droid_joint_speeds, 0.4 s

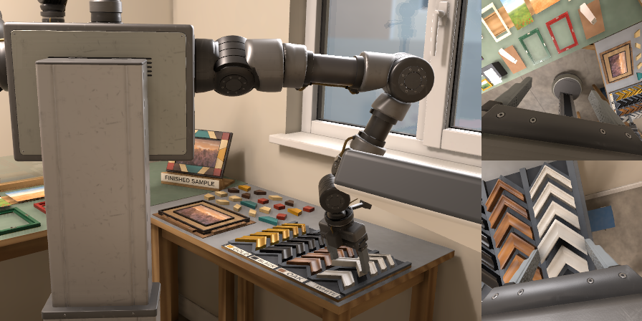R joints 41 92 -127 124 14 -48 -48, 145 -566 44, 21 -29 -93, -80 -60 1, 87. L joints 134 15 -133 76 -74 48 142, 587 236 498, 0 0 -100, 0 -100 0, 110. Torso joints 856. Base. Camera -1146 -184 619, 97 -8 -23, -8 -100 2

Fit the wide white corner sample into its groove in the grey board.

[-0.09, -0.07, 0.01, -0.06, 0.09, 0.01, -0.01, 0.30, 0.00, 0.01, 0.00, 0.01, 0.00, 0.00, 0.00, 0.00, 0.000, 0.000, 0.000, 0.000]
